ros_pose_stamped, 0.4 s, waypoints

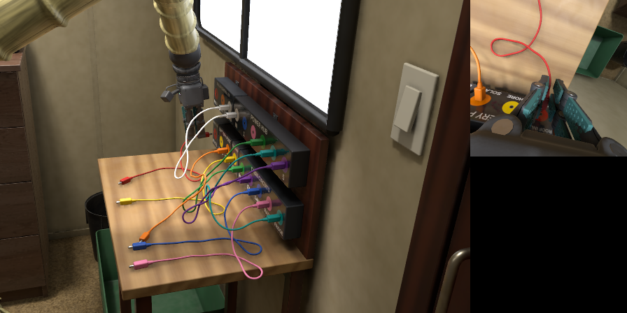R 777 -170 843, 12 -5 -99, 38 93 0, 12. Camera -18 -1250 1366, 60 69 -41, 76 -65 4
pose: {position: {x: 0.7771, y: -0.1699, z: 0.8435}, orientation: {x: 0.193, y: 0.979, z: -0.015, w: 0.063}}
gripper: {position: 0.0119}

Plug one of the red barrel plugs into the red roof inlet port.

pose: {position: {x: 0.7856, y: -0.1733, z: 0.8439}, orientation: {x: 0.193, y: 0.979, z: -0.012, w: 0.059}}
gripper: {position: 0.0000}
